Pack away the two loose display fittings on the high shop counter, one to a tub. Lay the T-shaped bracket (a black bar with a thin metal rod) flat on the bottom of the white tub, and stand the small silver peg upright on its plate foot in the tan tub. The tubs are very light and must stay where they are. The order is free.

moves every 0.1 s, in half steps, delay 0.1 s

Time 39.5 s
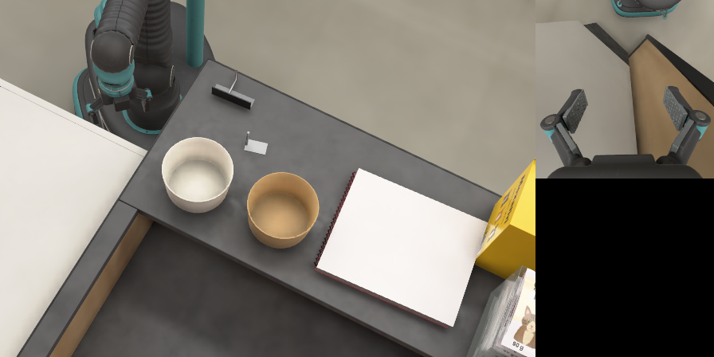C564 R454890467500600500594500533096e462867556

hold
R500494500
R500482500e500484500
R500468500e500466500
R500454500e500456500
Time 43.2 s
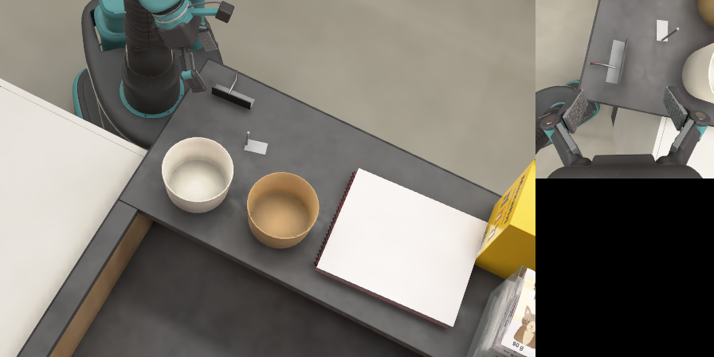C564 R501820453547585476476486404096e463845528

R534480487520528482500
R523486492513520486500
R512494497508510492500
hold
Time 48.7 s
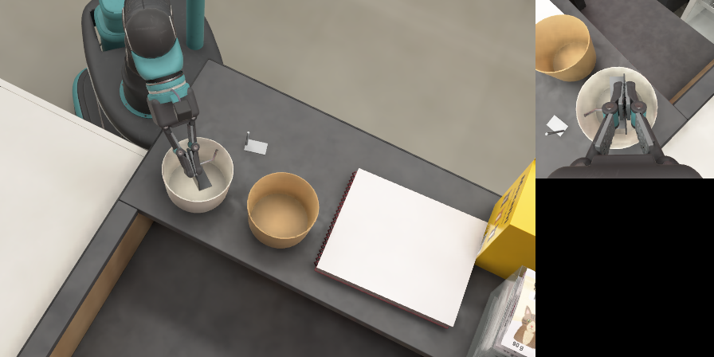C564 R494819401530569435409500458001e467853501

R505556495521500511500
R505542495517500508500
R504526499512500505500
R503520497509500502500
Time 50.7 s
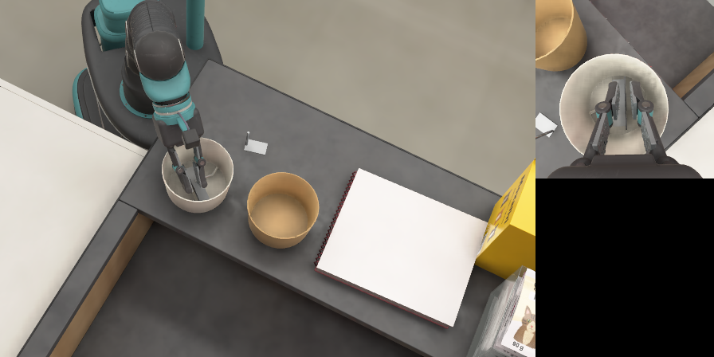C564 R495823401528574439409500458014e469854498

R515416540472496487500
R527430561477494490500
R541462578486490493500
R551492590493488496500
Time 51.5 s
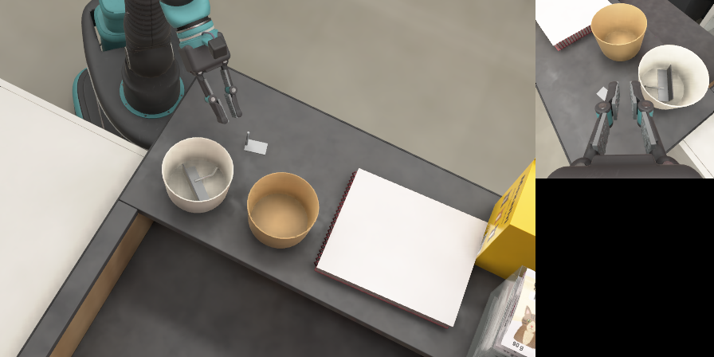C564 R510815431542560432415499447014e462844539

R519536532502494499500
R509524518
hold
hold
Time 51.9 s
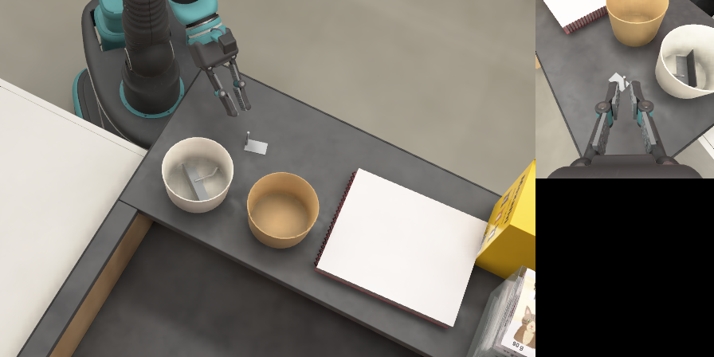C564 R513821436544560433416500445014e460844546

hold
hold
R506512490495498495514
R513526478488498493500
R517536469485496491500
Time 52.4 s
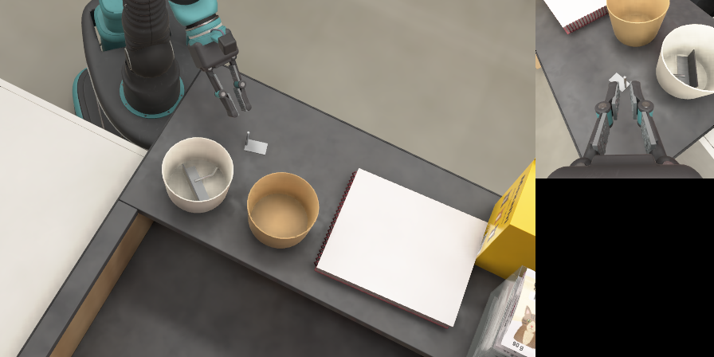C564 R513822434545558432417500445014e459844548

R520536466487496491500
R517528471490498492500
R513518480
hold
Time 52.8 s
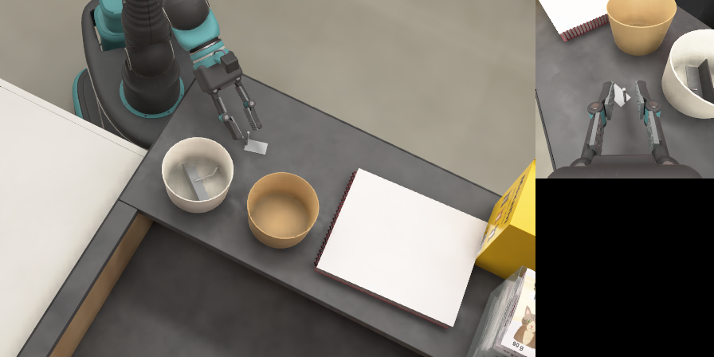C564 R517829428550549429418500443028e459844550

R501502498
hold
hold
R500500500500500500472
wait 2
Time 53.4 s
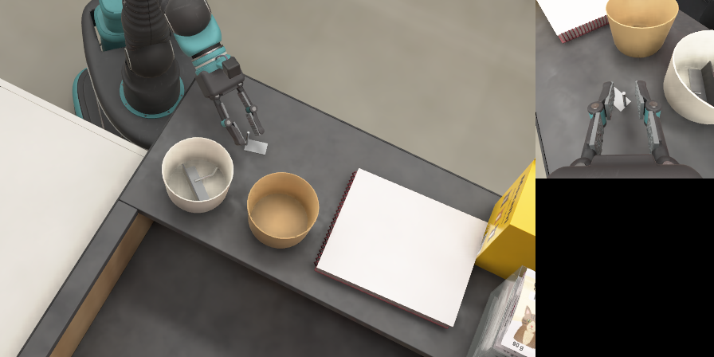C564 R518829427550549429418500443028e459844549

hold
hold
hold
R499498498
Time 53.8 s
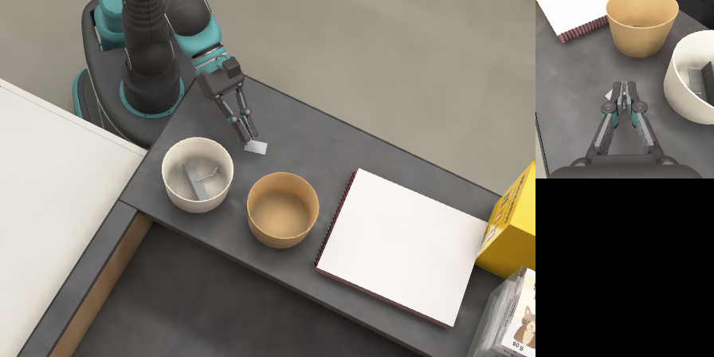C564 R518829427550549429418500443002e459844549

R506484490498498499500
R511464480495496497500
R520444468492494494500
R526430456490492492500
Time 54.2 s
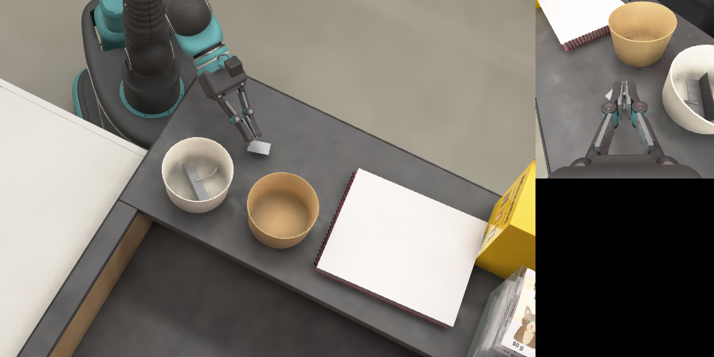C564 R521820422553545428420500440005e461844543

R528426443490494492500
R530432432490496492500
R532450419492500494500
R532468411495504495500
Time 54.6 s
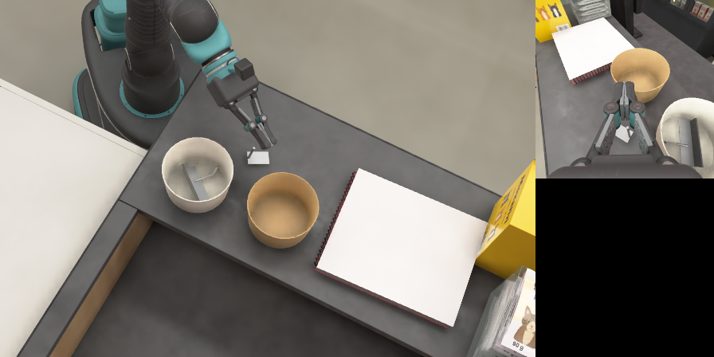C564 R527809410556539427421500439000e468846523

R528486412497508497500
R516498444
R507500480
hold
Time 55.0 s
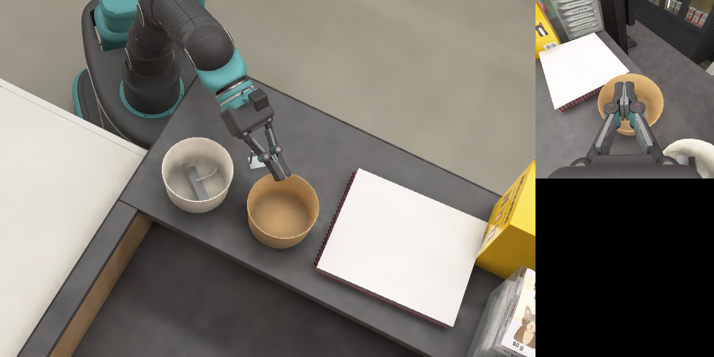C564 R531807398554538425419500441000e474851507

hold
R491504515502500501540
R482508534505502505500
R471514553510504508500
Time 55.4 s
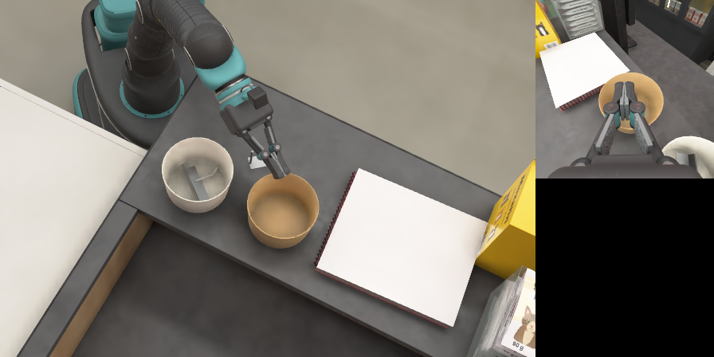C564 R529808401553540425419500442000e473849511

R465522565513504509500
R460530577515506509500
R459536581515506510500
R463540572515504510500
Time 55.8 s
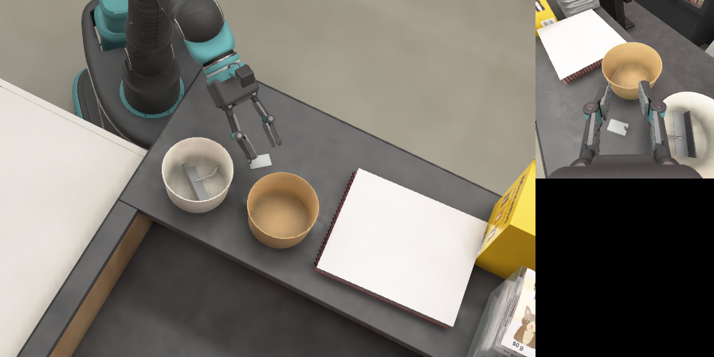C564 R521814416548550428416500445040e466845529

R468538558513504509500
R476530542510502508500
R483520529507502504500
R491510513
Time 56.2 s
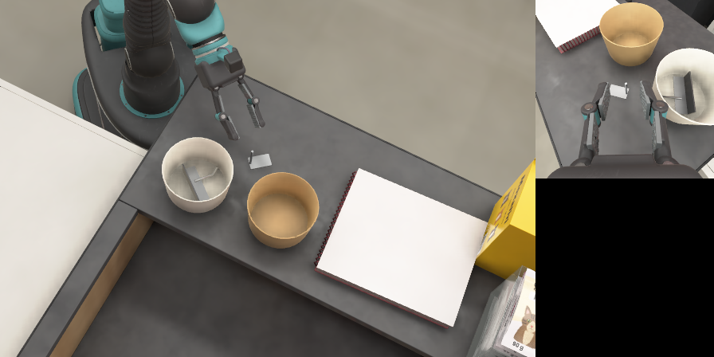C564 R515820426544557431415500447040e462844539

hold
hold
R500500500
R501502498500500500488
R508512490
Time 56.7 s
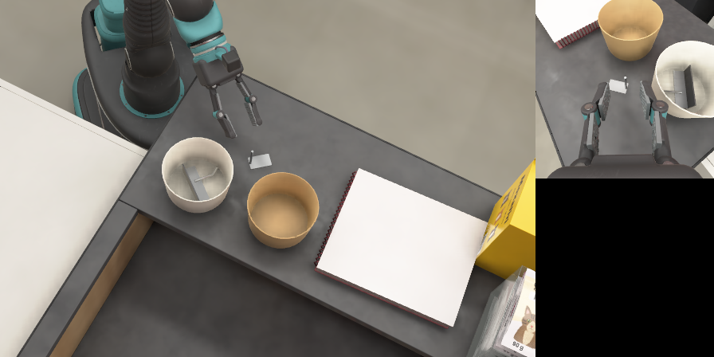C564 R515821426543558431415500447040e462844540

R513522478502500501500
R517532469
R517534464
R515528471
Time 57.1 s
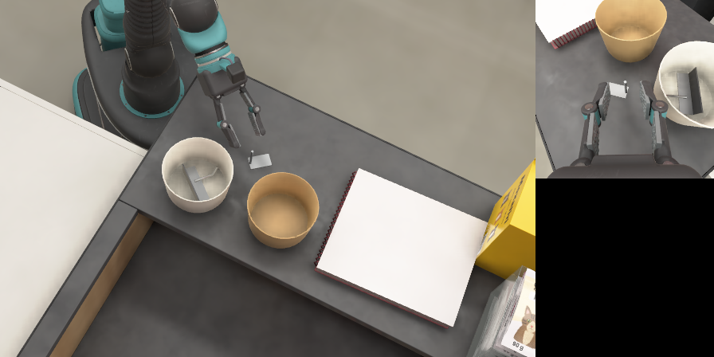C564 R518827420543559431415500447028e464844536

R509520481
R504510491500500500500
hold
hold
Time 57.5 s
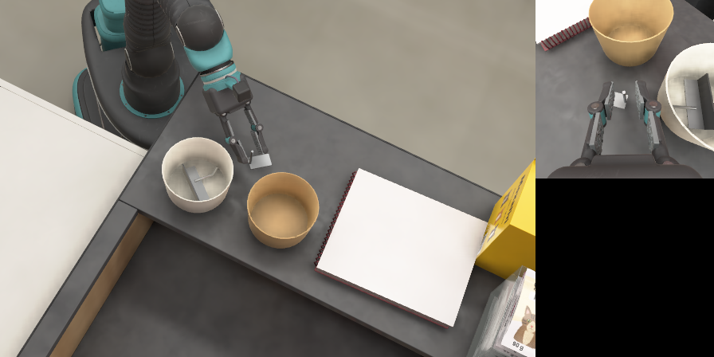C564 R520830418543559432415500447028e464844535

hold
R500500500500500500472
hold
hold
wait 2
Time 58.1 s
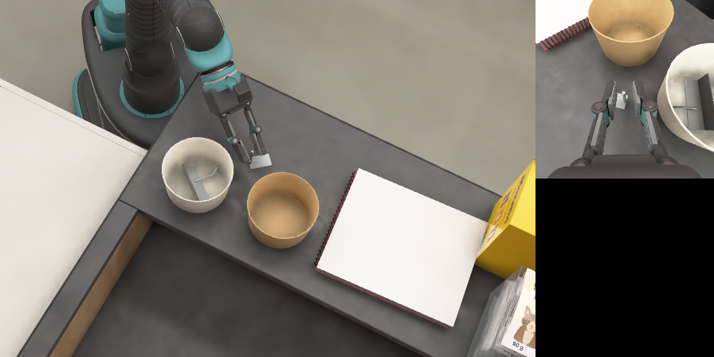C564 R520830418543559432415500447005e464844535

hold
hold
hold
R501490498
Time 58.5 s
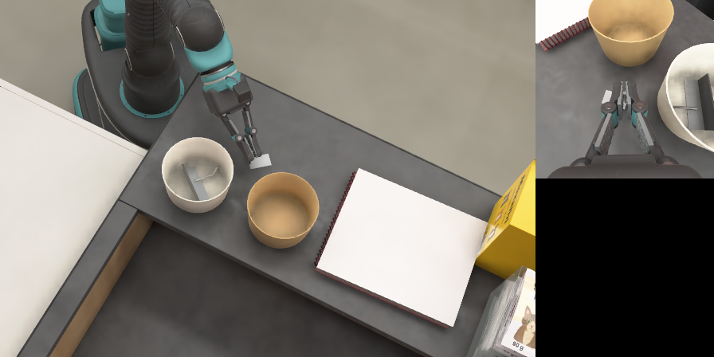C564 R520829418543559432415500447003e464844535

R503472495495498497500
R506452490490498494500
R509432487485496491500
R516424475485496490500
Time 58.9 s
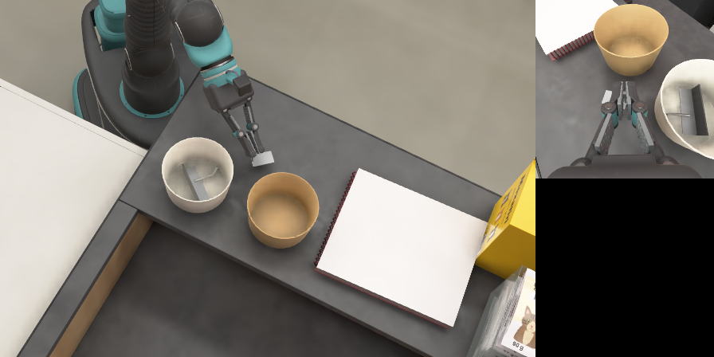C564 R521820416546553429416500445003e466844531

R521422461482496488500
R528440441482496488500
R534462425485498491500
R536484418490500494500
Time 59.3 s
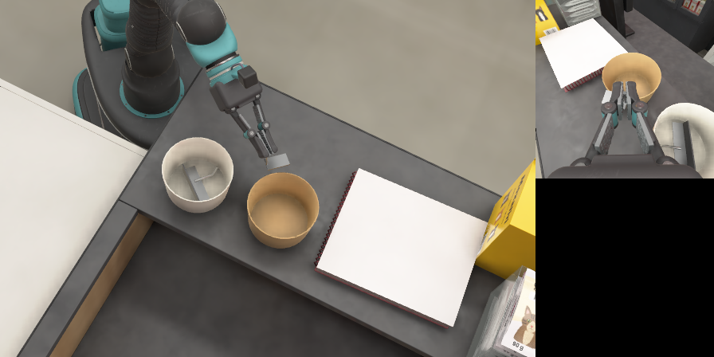C564 R526807405551542425417500444003e472848515

R533500423495500495500
R526508435
R518510452498500499500
R511506472
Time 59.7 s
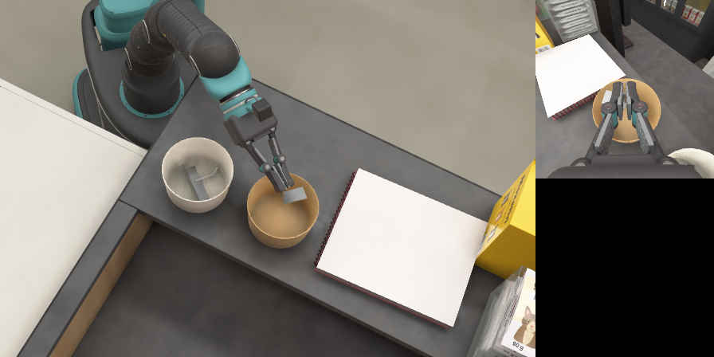C564 R532808391552540424417500444003e479856497

hold
hold
hold
R499516498505500503500
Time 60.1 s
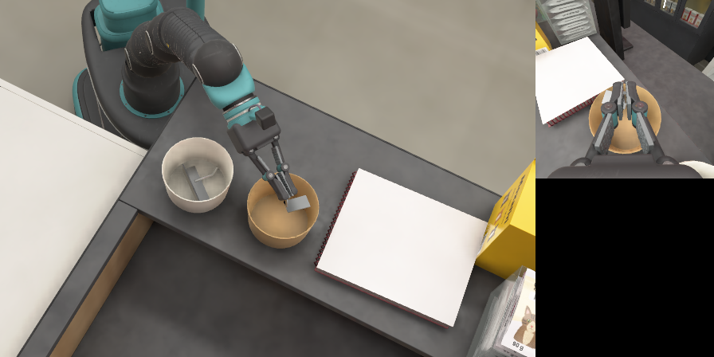C564 R533809390552539424417500444003e480857495

R499534498510500506500
R501550498515500510500
R501558498518500512500
R503558495517500510500
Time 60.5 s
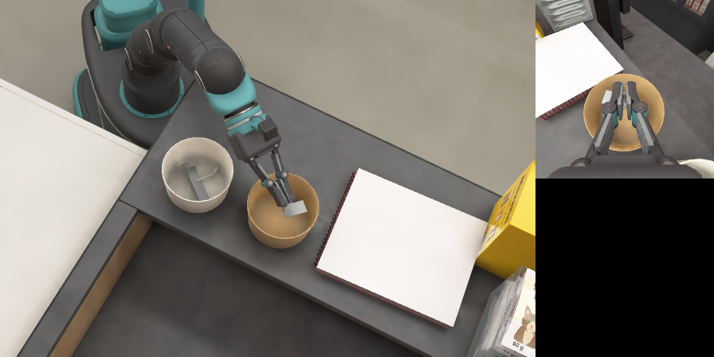C564 R533818389549549428417500444003e480857495

R503550497513500509500
R504538499510500508500
R504528499508500506500
R502518499505500503500
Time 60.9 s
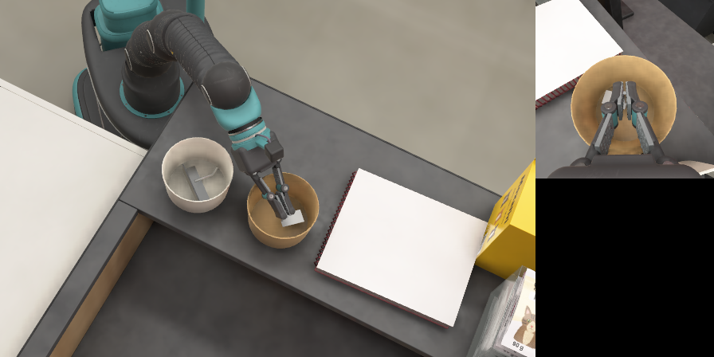C564 R534827389546557432417500444003e480857495

R502514499504500501500
R500506500502500501500
hold
hold
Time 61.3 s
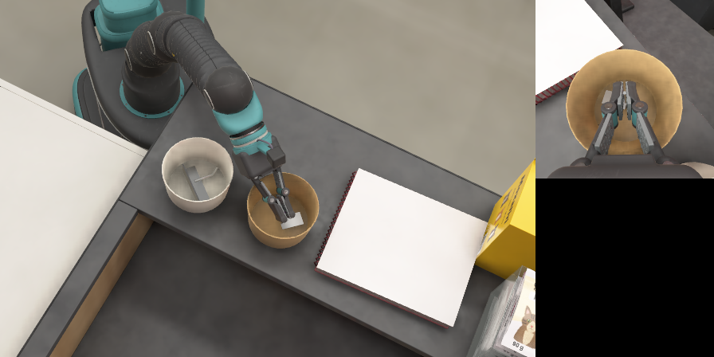C564 R534828388545559433417500444003e481857495

R500500500500500500510
R500500500500500500508
hold
hold
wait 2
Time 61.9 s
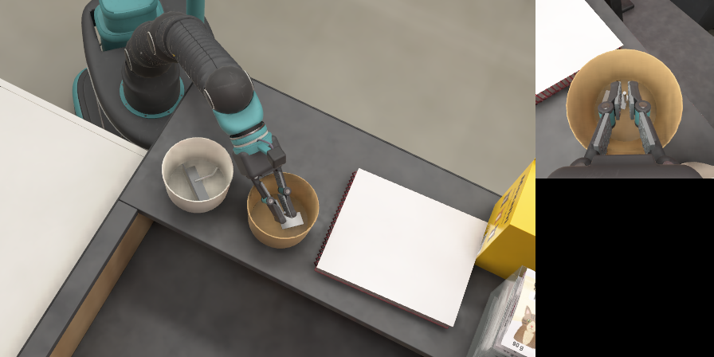C564 R534828388545559433417500444014e481857495

R498496501
R498484501495500497500
R498470501490500494500
R497454505487500491500
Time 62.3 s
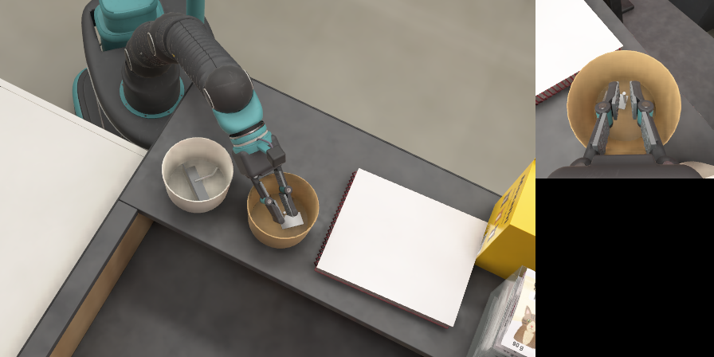C564 R534826388546557432417500444014e480857495

R497446503485500490500
R495438505482500488500
R497440503482500488500
R497450503487500491500
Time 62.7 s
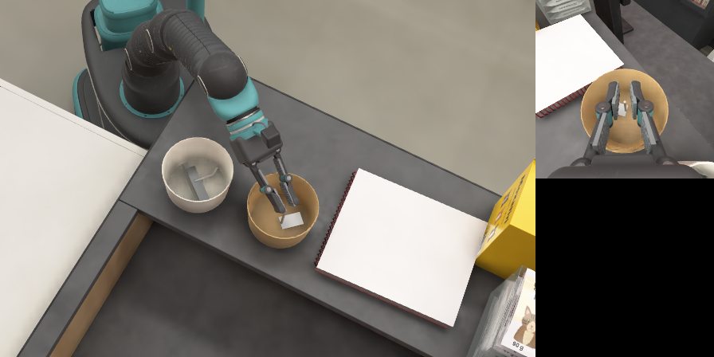C564 R533815389550545426417500444014e479857496

R498466501490500494500
R500482500
R501492502498500499500
hold
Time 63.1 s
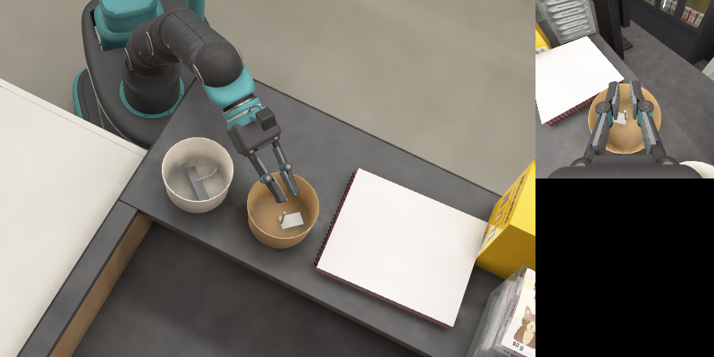C564 R533808390552539424417500444014e480858494

hold
R491496513500500500540
R480490528500500500540
R467478548499500498540
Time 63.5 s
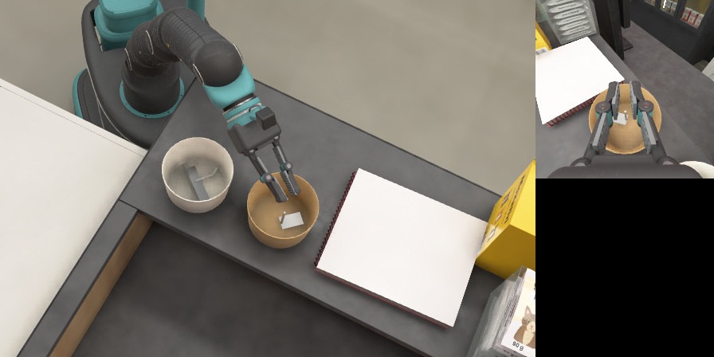C564 R532808391552539424417500444014e477855499

R461478558500500500540
R459474563500500500537
R461478556
R471484541
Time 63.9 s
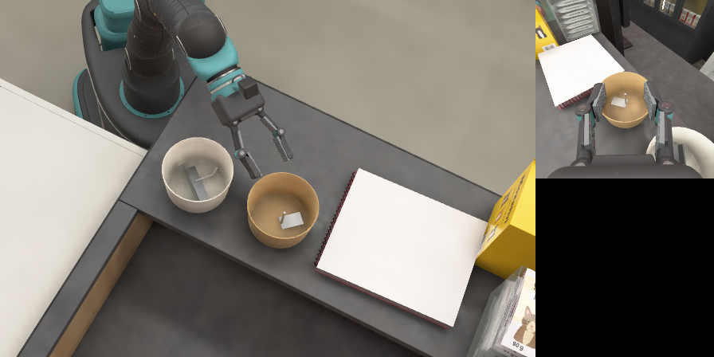C564 R524803403552538424417500444060e471848514

R481488530
R490494515
hold
hold
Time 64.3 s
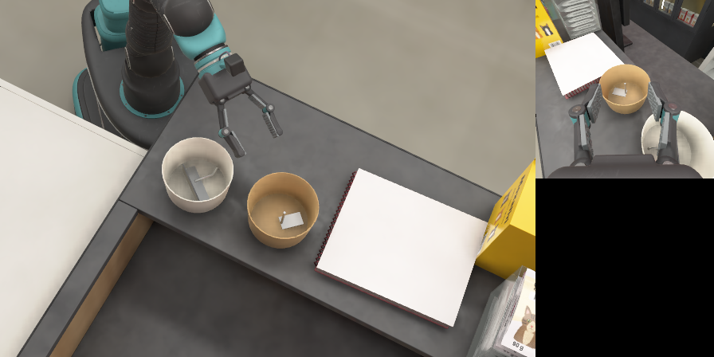C564 R520801408552539424417500444060e469847517

hold
hold
hold
hold
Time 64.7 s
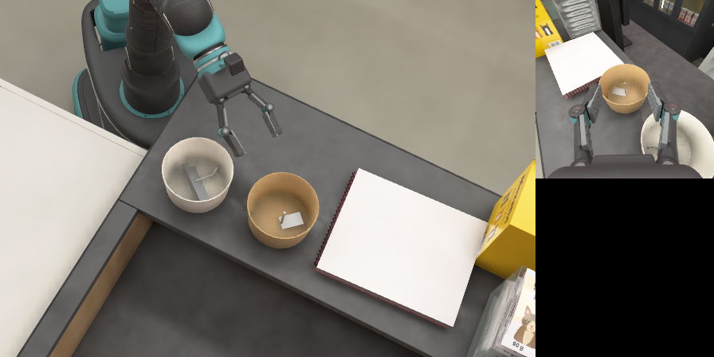C564 R520801408552539424417500444060e469847517

hold
hold
hold
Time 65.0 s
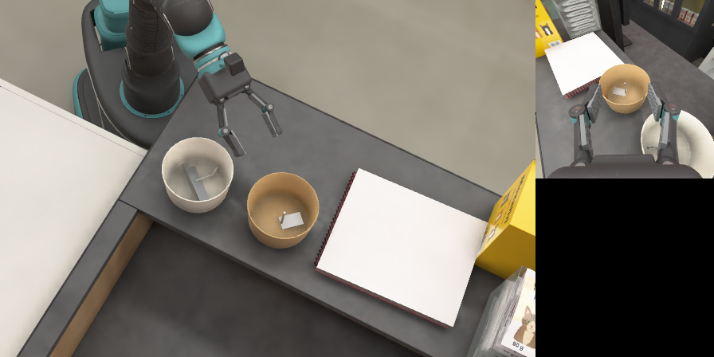C564 R520801408552539424417500444060e469847517

hold
hold
hold
hold
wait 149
done
